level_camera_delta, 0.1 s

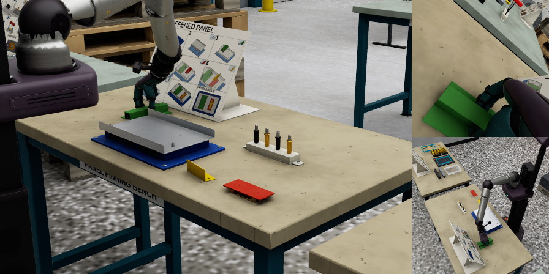R -206 634 2125, 0 100 0, -65 0 76, 26, tips 15 27 124, 23 68 125, 6 68 125, -10 40 62, -21 39 56. Camera 653, -1 32 95, 100 2 0

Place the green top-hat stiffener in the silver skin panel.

R501489500500500500485t500509498i499496499m500495498r500500497l501500499
